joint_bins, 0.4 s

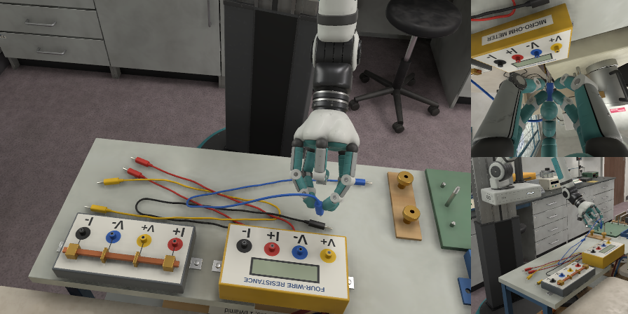R joints -34 41 120 31 -35 -35, 615 280 171, 77 16 -61, 48 49 73, 23, tips 0 -26 146, 26 -8 147, 9 7 146, 12 -17 93, -9 -6 145. Torso joints 786. Base. Camera 1047 287 739, -63 -22 -75, -34 94 1

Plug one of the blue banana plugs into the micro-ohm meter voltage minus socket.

135 152 120 103 84 106 33 128 128 128 128 128 128 128 128 128 128 128 128 128 128 128 128 128 128 128
